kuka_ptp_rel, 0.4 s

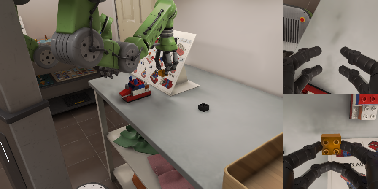R joints -1 -21 75 64 105 165 37, 465 -188 133, 0 0 -100, 36 93 0, 25, tips 18 -19 146, 18 22 146, -18 5 141, -18 -5 141. L joints -14 -32 69 75 120 147 -36, 410 116 76, 0 0 -100, 99 17 0, 30, tips 19 23 146, 18 -23 146, -18 -22 146, -18 23 146. Torso joints 713. Base. Camera -314 -684 469, 69 58 -44, 61 -79 -7

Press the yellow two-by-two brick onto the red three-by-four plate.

R: PTP_REL {A1 -12.88, A2 -3.98, A3 2.34, A4 1.77, A5 0.11, A6 -0.10, A7 12.98}
R: GRIP(10.3)
L: GRIP(30.4)
